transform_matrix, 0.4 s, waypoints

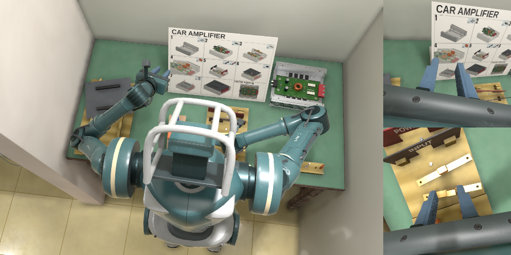R 298 -118 65, 38 -5 -93, -15 -99 -1, 34. L 462 162 293, 78 -22 -58, -27 -96 1, 30. Base. Camera -213 -45 1539, 35 6 -93, 12 -99 -2
right matrix: 0.915 -0.151 0.375 0.298 -0.141 -0.989 -0.052 -0.118 0.379 -0.005 -0.925 0.065; gripper: 0.034
left matrix: 0.561 -0.269 0.783 0.462 -0.152 -0.963 -0.222 0.162 0.814 0.006 -0.581 0.293; gripper: 0.030
base: 0.000 0.000 0.000

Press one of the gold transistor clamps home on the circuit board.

right matrix: 0.915 -0.151 0.375 0.297 -0.142 -0.989 -0.052 -0.120 0.378 -0.006 -0.926 0.059
left matrix: 0.561 -0.269 0.783 0.463 -0.152 -0.963 -0.222 0.162 0.814 0.005 -0.581 0.293
base: -0.001 -0.001 -0.001
